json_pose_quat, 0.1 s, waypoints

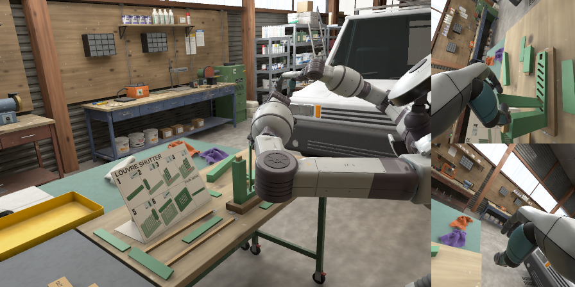R 687 -658 424, 39 -30 -87, 70 -52 49, 57, tips 22 19 153, 29 96 155, 6 97 155. L 738 -127 266, 42 24 -88, -41 91 5, 18, tips 24 -30 135, 26 -81 137, 9 -56 78. Base. Camera 385 1165 708, 36 -89 -30, -93 -36 -6
{"right": {"position": [0.687, -0.658, 0.424], "rotation": [0.231, 0.864, 0.434, 0.109], "gripper": 0.057, "thumb": [0.022, 0.019, 0.153], "index": [0.029, 0.096, 0.155], "middle": [0.006, 0.097, 0.155]}, "left": {"position": [0.738, -0.127, 0.266], "rotation": [0.238, -0.200, 0.948, 0.074], "gripper": 0.018, "thumb": [0.024, -0.030, 0.135], "index": [0.026, -0.081, 0.137], "middle": [0.009, -0.056, 0.078]}, "base": [0.000, 0.000, 0.000]}

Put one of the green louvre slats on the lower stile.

{"right": {"position": [0.687, -0.659, 0.425], "rotation": [0.230, 0.861, 0.440, 0.107], "middle": [0.006, 0.096, 0.155]}, "left": {"position": [0.744, -0.121, 0.262], "rotation": [0.239, -0.199, 0.948, 0.072], "gripper": 0.003, "thumb": [0.024, -0.043, 0.128], "index": [0.029, -0.064, 0.129]}}
